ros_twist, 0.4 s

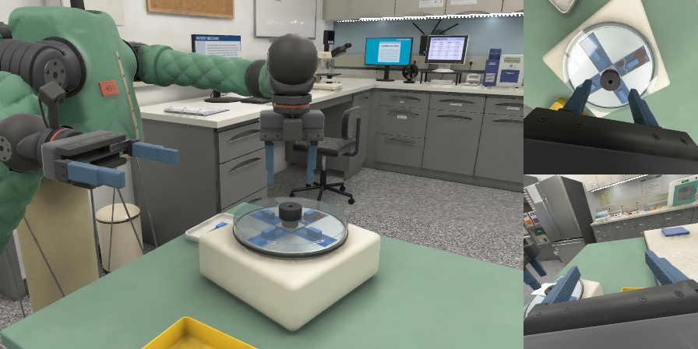R 571 -650 287, 99 -15 -7, -15 -99 2, 110. L 733 -411 207, 0 0 -100, 98 19 0, 62. Camera 829 -1127 441, -20 93 -30, 98 20 0

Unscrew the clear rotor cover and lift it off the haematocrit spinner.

right_twist: {linear: {x: 0.000, y: 0.000, z: 0.000}, angular: {x: 0.00, y: 0.00, z: 0.00}}
right_gripper: {position: 0.110}
left_twist: {linear: {x: 0.008, y: -0.017, z: -0.114}, angular: {x: 0.00, y: 0.00, z: 0.00}}
left_gripper: {position: 0.062}
